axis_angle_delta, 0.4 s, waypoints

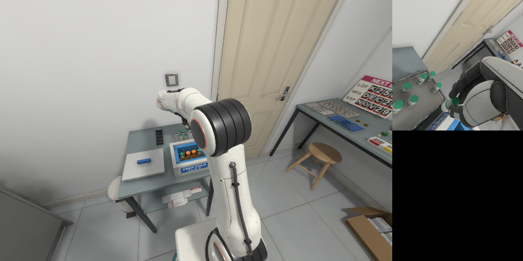R 657 -10 166, -5 -9 -99, 42 -91 6, 11, tips 21 51 176, 34 83 178, 9 82 177, -14 58 81, -31 59 73. Base. Camera 24 135 710, 73 -20 -65, -26 -97 0

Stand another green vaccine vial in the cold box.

position: -6.7 1.7 3.3; rotation: 0.03 -0.08 -1.00 17.2; gripper: 0.0; thumb: 0.1 0.9 -0.3; index: -0.1 -0.7 -0.2; middle: 0.0 -0.3 -0.1; ring: 0.0 0.2 -0.1; little: 0.0 0.0 -0.1
base: 0.0 0.0 0.0
